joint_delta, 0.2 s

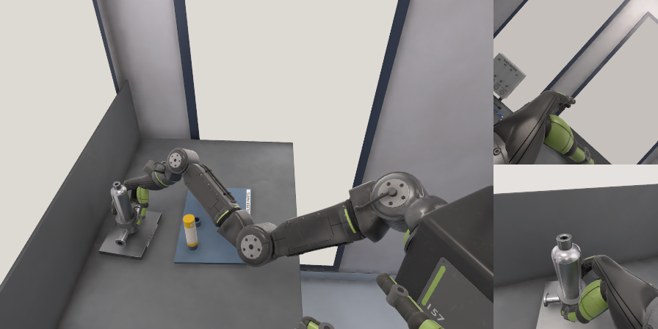R joints 51 24 66 67 4 -77 -3, 518 -660 74, 53 32 -78, 54 -84 1, 60, tips 16 8 125, 24 83 125, 6 83 125, -10 40 61, -21 39 56. L joints 75 20 -29 141 38 -82 125, 353 -23 503, 17 -98 -2, -96 -16 -23, 96, tips 15 12 123, 21 -106 124, 4 -106 125, -13 -107 122, -28 -104 102. Torso joints 461. Base. Camera 527 105 851, -33 -68 -65, -90 44 0

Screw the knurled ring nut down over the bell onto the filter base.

R531610477318583452372498t500501500m500500500r500500502l500500501 L499501501500501501499500 B500500500
